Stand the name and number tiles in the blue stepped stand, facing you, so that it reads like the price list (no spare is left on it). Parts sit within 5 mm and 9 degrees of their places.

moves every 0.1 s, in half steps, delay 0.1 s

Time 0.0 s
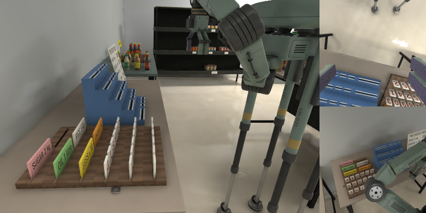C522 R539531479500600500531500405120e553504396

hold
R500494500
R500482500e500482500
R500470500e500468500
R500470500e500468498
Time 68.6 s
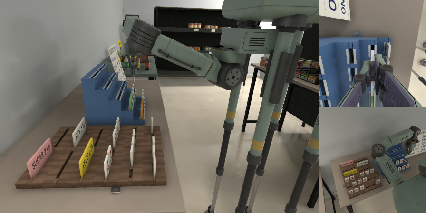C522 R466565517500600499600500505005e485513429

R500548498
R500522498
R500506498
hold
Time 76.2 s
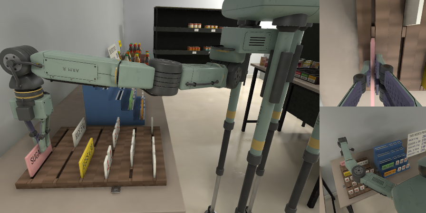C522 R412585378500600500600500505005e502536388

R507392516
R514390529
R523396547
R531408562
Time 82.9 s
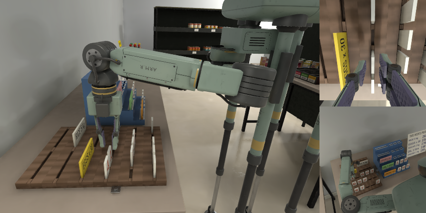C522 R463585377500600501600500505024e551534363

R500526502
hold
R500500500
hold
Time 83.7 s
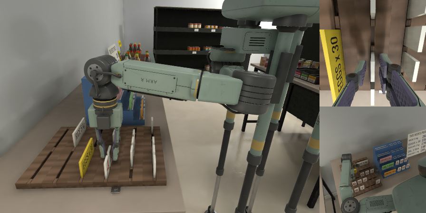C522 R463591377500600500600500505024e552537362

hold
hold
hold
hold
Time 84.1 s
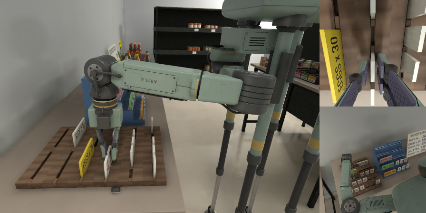C522 R463591377500600500600500505012e552537362

hold
hold
hold
hold
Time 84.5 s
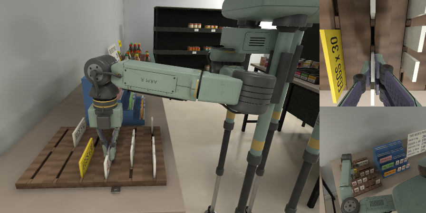C522 R463591377500600500600500505006e552537362

hold
R500474500
R500448502
R499418510
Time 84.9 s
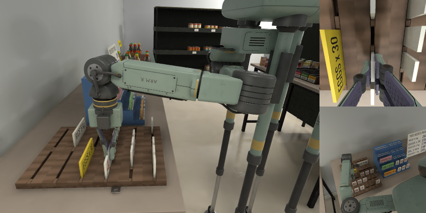C522 R463590377500600500600500505005e552537363

R497406522
R495410550
R494424580
R493440599
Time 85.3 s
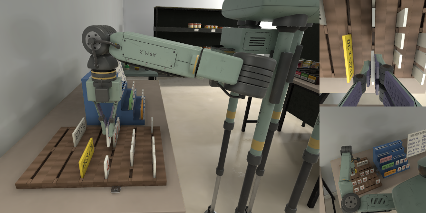C522 R462572382500600500600500505005e549527365

R494450604
R494456608
R492458611
R492460611
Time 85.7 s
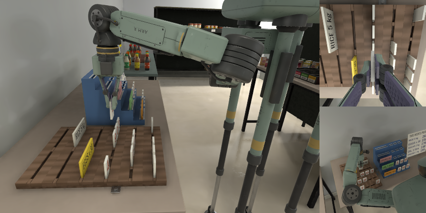C522 R461560403500600500600500505005e542519369

R492460613
R492462609
R492462611
R492460613
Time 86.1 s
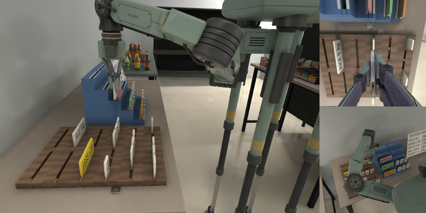C522 R459552426500600500600500505005e531511376

R492460611
R492464611e435478556
R490466615e427492560
R490474613e433490566
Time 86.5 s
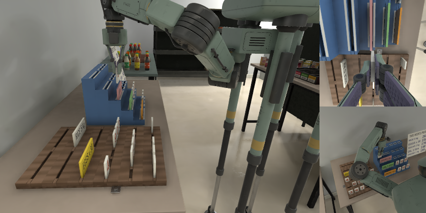C522 R458544450500600500600500505005e518505387

R492482613e438486571
R492494617e430506574
R492514615e432516572
R491546599e443524559
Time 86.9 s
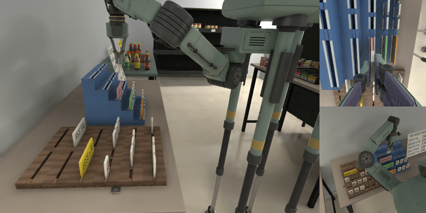C522 R456540474500600500600500505005e504503402

R494570574e460524540
R496584546
R499582522
R498564504
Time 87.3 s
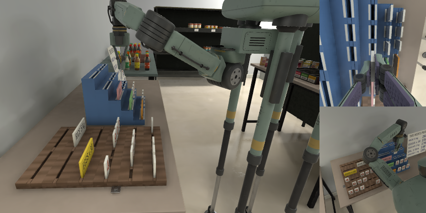C522 R455552490500600500600500505005e494509412

R500544498
R500524498
hold
hold
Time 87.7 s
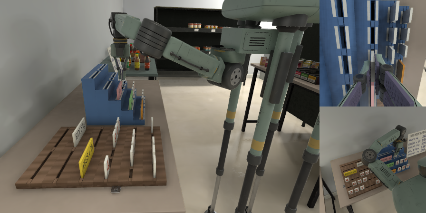C522 R455562491500600500600500505005e493513410

hold
R500508498
R500516498
R500526498
R500528500
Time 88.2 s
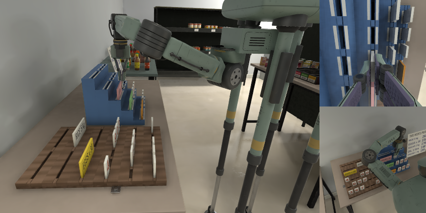C522 R454564491500600500600500505005e493514410

R500520500
hold
hold
R500500500
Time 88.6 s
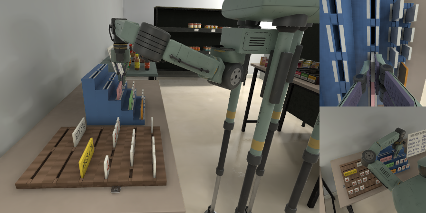C522 R454568491500600500600500505005e492515409

R500500500500500500518
hold
hold
hold
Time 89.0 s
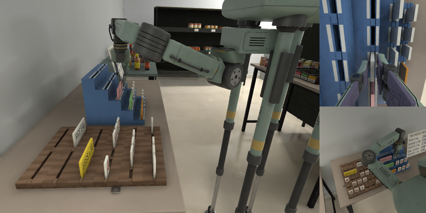C522 R454568491500600500600500505018e492515409

hold
hold
hold
hold
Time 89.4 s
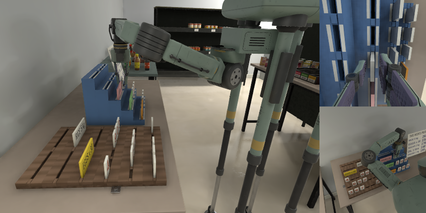C522 R454568491500600500600500505024e492515409

hold
R500472500
R502444496
R512428471
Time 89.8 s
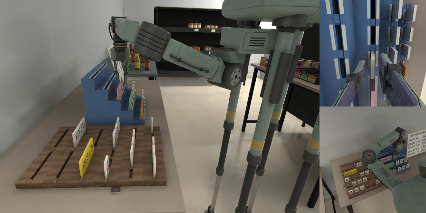C522 R454564491500600500600500505024e493515409

R525434441
R535460412
R543492400
R544516391
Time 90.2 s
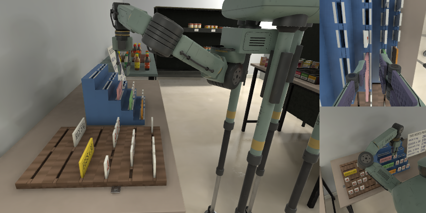C522 R460554477500600500600500505024e500510402

R542524394
R542530394
R542532394
R544534391
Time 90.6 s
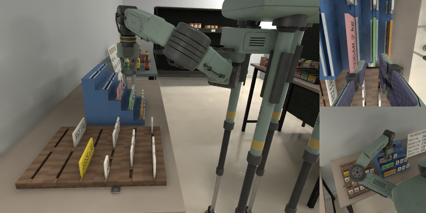C522 R469559455500600501600500505024e515515383

R542530396e599522441
R542530396e610506452
R544532393e612516456
R543532398e604528464
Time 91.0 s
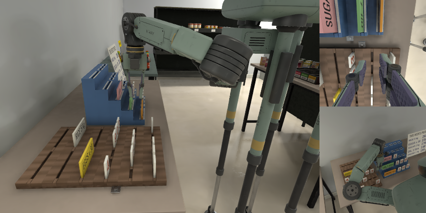C522 R478565433500600501600500505024e537521370

R542532394e615512474
R542530396e609510484
R544532395e602524489
R542538396
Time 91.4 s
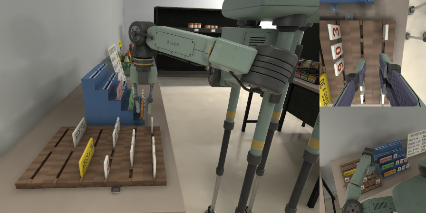C522 R487572411500600501600500505024e560525364

R539544402e588522501
R530558424e570506506
R521568449e548514503
R511566475
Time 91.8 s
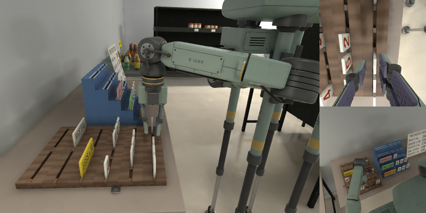C522 R495582393500600501600500505024e578530363

R502552492
R500528500
hold
R500500502
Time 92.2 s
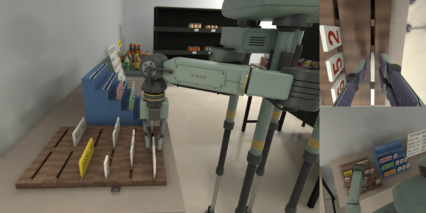C522 R495591391500600500600500505024e581535363

hold
R498500500500500500476
hold
R500500500
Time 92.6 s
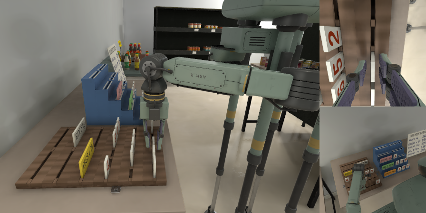C522 R495591391500600500600500505021e581535363

hold
hold
hold
hold
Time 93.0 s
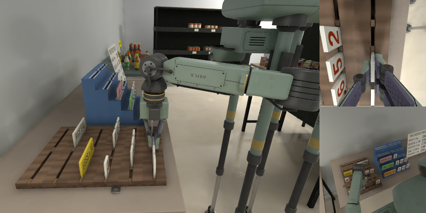C522 R495591391500600500600500505006e581535363

hold
hold
hold
R500476500
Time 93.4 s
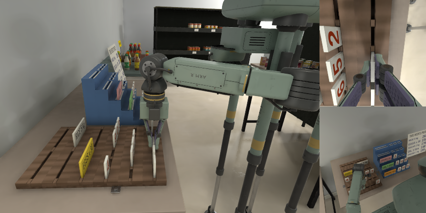C522 R495591391500600500600500505005e581535363

R498448502
R495424512
R490412531
R477422559
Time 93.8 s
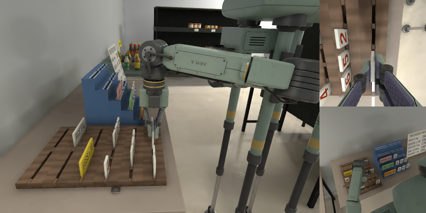C522 R495580393500600500600500505005e580530364

R469442586
R463458602
R462464606
R460466606
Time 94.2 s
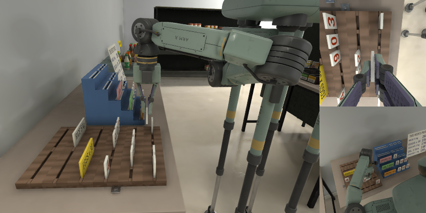C522 R488568411500600500600500505005e567520365

R460468606
R460468608e395478528
R462468606e394484534
R460466608e388492540
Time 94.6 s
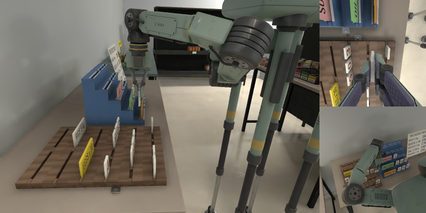C522 R480561433500600500600500505005e547512370

R460466604e390494548
R460468606e399484560
R460468606e401486567
R462468606e404496571
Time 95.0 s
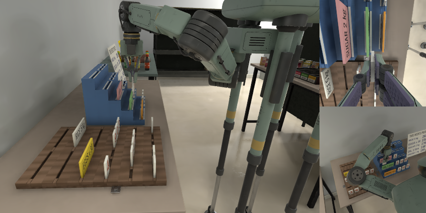C522 R471554455501600500600499505005e524509381

R462468606e412490579
R462468606e425480588
R462470606500500502500e423496592
R460476606e427504594
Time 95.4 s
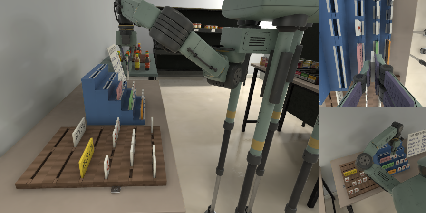C522 R463547478501600500600499505005e506506397

R460490604e441498595
R463516600e451502589
R469544586
R479566551
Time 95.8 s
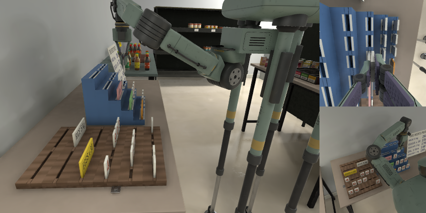C522 R456547499501600499600499505005e492507417

R489576519
R498564500
R500546498
R500524498
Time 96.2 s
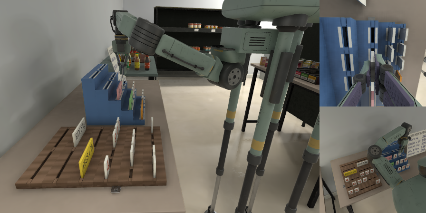C522 R454560504500600500600500505005e488512421

hold
hold
hold
R500508500
R500516502
